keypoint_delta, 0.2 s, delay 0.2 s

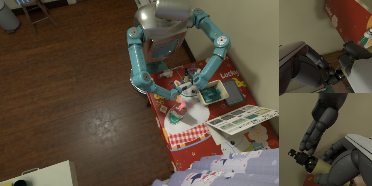R 401 1205 624, 24 37 90, 95 -29 -13, 29, tips 14 23 125, 21 66 126, 4 68 124. L 403 1156 644, -51 68 53, -77 -8 -63, 0, tips 15 -54 117, 25 -50 126, 4 -49 124. Base. Camera 2061, 3 93 38, 100 -3 0

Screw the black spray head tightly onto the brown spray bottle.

R501499499515495499486504503t512528491i499485495m500494499 L501499499482498485516501513t495531505i503479503m498482503 B500500500
